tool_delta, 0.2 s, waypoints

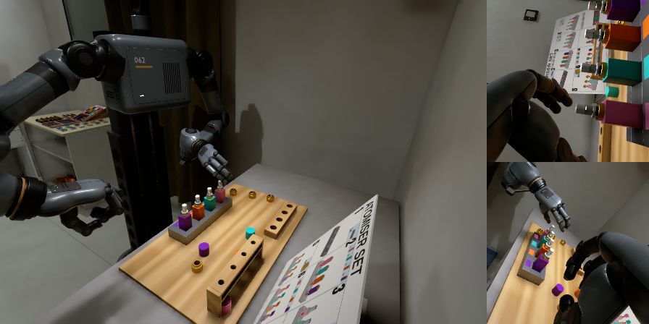R -263 313 392, 23 94 25, 64 -34 69, 9, tips 18 28 107, 25 64 109, 6 44 75, -13 40 67. L -43 372 711, 78 60 -20, -7 41 91, 76, tips 17 0 124, 28 -91 125, 6 -93 124, -13 -40 66. Camera 493, 1 40 91, 100 -4 0

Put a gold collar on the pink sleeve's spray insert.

R500500500t500500500i499500500m500500500r500500499 L498529512473529484478t500487500i499512500m500512500r500500500
